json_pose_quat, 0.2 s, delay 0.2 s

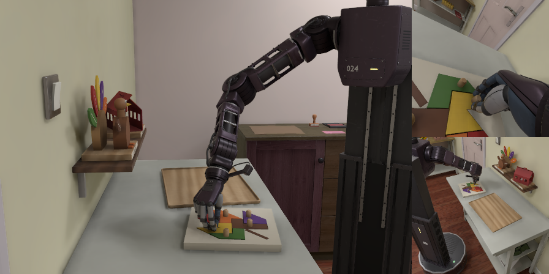R 543 -199 38, -2 8 -100, 99 16 0, 10, tips 12 28 105, 21 51 107, 5 50 105, -8 34 53, -18 33 49. Base. Camera 1326 472 489, -73 -65 -21, -67 75 0
{"arm": {"position": [0.543, -0.199, 0.038], "rotation": [0.034, -0.646, -0.762, -0.027], "gripper": 0.010, "thumb": [0.012, 0.028, 0.105], "index": [0.021, 0.051, 0.107], "middle": [0.005, 0.050, 0.105], "ring": [-0.008, 0.034, 0.053], "little": [-0.018, 0.033, 0.049]}, "base": [0.000, 0.000, 0.000]}

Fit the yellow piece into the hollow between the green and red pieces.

{"arm": {"position": [0.542, -0.199, 0.070], "gripper": 0.031, "thumb": [0.012, 0.018, 0.104], "index": [0.020, 0.062, 0.105], "middle": [0.005, 0.061, 0.105], "ring": [-0.008, 0.034, 0.054], "little": [-0.017, 0.033, 0.049]}}
